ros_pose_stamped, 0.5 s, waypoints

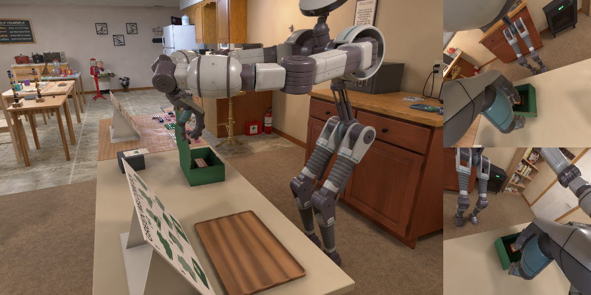R 780 -179 253, 10 2 -99, -57 82 -4, 36, tips 21 30 154, 29 86 154, 6 87 155. L 843 165 242, 15 -7 -99, 91 40 11, 36, tips 22 -29 153, 29 -86 154, 6 -86 154. Base. Camera 1126 1207 586, -35 -87 -35, -93 38 -2
right_pose: {position: {x: 0.7804, y: -0.1789, z: 0.2526}, orientation: {x: -0.302, y: 0.952, z: -0.003, w: 0.051}}
right_gripper: {position: 0.0360}
right_thumb: {thumb_x: 0.0214, thumb_y: 0.0297, thumb_z: 0.1535}
right_index: {index_x: 0.0293, index_y: 0.0856, index_z: 0.1544}
right_middle: {middle_x: 0.0058, middle_y: 0.0866, middle_z: 0.1548}
left_pose: {position: {x: 0.8432, y: 0.1654, z: 0.2421}, orientation: {x: 0.547, y: 0.833, z: 0.013, w: 0.080}}
left_gripper: {position: 0.0362}
left_thumb: {thumb_x: 0.0216, thumb_y: -0.0294, thumb_z: 0.1527}
left_index: {index_x: 0.0295, index_y: -0.0860, index_z: 0.1542}
left_middle: {middle_x: 0.0057, middle_y: -0.0859, middle_z: 0.1543}
base: {forward: 0.0000, left: 0.0000, turn_left: 0.000}

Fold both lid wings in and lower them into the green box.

right_pose: {position: {x: 0.8157, y: -0.1596, z: 0.2447}, orientation: {x: -0.464, y: 0.882, z: -0.013, w: 0.076}}
right_gripper: {position: 0.0363}
right_thumb: {thumb_x: 0.0215, thumb_y: 0.0293, thumb_z: 0.1535}
right_index: {index_x: 0.0293, index_y: 0.0860, index_z: 0.1544}
right_middle: {middle_x: 0.0058, middle_y: 0.0862, middle_z: 0.1539}
left_pose: {position: {x: 0.8431, y: 0.1656, z: 0.2421}, orientation: {x: 0.547, y: 0.833, z: 0.013, w: 0.080}}
left_gripper: {position: 0.0360}
left_thumb: {thumb_x: 0.0216, thumb_y: -0.0300, thumb_z: 0.1526}
left_middle: {middle_x: 0.0057, middle_y: -0.0856, middle_z: 0.1540}
base: {forward: -0.0001, left: -0.0001, turn_left: 0.000}
